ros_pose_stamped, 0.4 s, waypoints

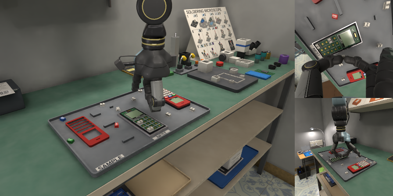R 417 -402 43, 3 -3 -100, 66 -75 4, 3, tips 0 -15 158, 30 116 164, 0 11 160, -30 118 162. Camera 170 102 345, 41 -80 -44, -89 -46 0
pose: {position: {x: 0.4169, y: -0.4016, z: 0.0428}, orientation: {x: 0.936, y: 0.353, z: 0.007, w: 0.018}}
gripper: {position: 0.0029}
thumb: {thumb_x: 0.0000, thumb_y: -0.0152, thumb_z: 0.1578}
index: {index_x: 0.0303, index_y: 0.1165, index_z: 0.1640}
middle: {middle_x: 0.0000, middle_y: 0.0110, middle_z: 0.1600}
ring: {ring_x: -0.0303, ring_y: 0.1185, ring_z: 0.1616}

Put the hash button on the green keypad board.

pose: {position: {x: 0.4032, y: -0.3862, z: 0.0428}, orientation: {x: 0.999, y: -0.033, z: 0.000, w: 0.018}}
gripper: {position: 0.0002}
thumb: {thumb_x: 0.0000, thumb_y: -0.0144, thumb_z: 0.1572}
index: {index_x: 0.0303, index_y: 0.1208, index_z: 0.1602}
middle: {middle_x: 0.0000, middle_y: 0.0097, middle_z: 0.1589}
ring: {ring_x: -0.0303, ring_y: 0.1181, ring_z: 0.1619}
